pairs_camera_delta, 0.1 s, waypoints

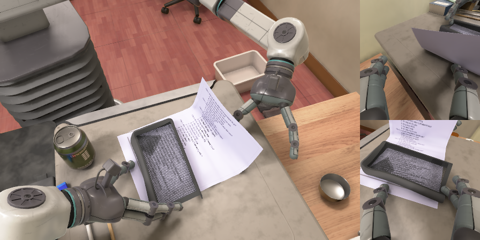R -61 134 561, 65 -1 76, 66 50 -56, 121, tips 0 -75 146, 12 74 147, -12 53 147. L 170 47 606, -29 96 -5, -89 -25 38, 126, tips 0 75 145, 12 -74 147, -12 -74 147. Camera 571, -7 -61 -79

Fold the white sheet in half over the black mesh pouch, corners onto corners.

R: position x=-11 y=-16 z=-12 rotation rx=-1.9 ry=+3.0 rz=+8.7 grip=+5 thumb thumb_x=+0 thumb_y=+0 thumb_z=-1 index index_x=+0 index_y=+1 index_z=+0 middle middle_x=+0 middle_y=+22 middle_z=+0 | L: position x=+1 y=+0 z=+0 rotation rx=+0.0 ry=-0.5 rz=-0.6 thumb thumb_x=+0 thumb_y=+1 thumb_z=+0 middle middle_x=+0 middle_y=+1 middle_z=+1
